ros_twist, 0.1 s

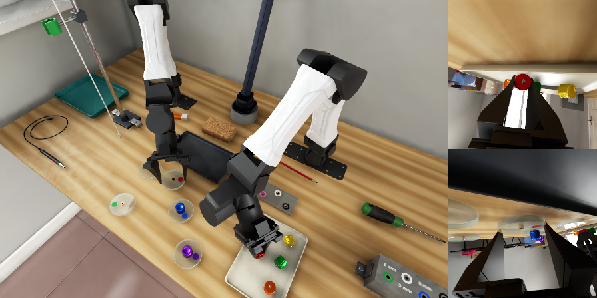R 375 -29 23, 53 44 -72, -65 76 -1, 68. L 422 280 18, 34 62 -70, -88 48 1, 24. Camera 618 312 634, -53 -35 -77, -54 84 -1

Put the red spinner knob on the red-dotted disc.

right_twist: {linear: {x: -0.002, y: -0.002, z: -0.030}, angular: {x: -0.04, y: 0.04, z: 0.00}}
right_gripper: {position: 0.058}
left_twist: {linear: {x: 0.000, y: 0.000, z: 0.000}, angular: {x: 0.00, y: 0.00, z: 0.00}}
left_gripper: {position: 0.014}
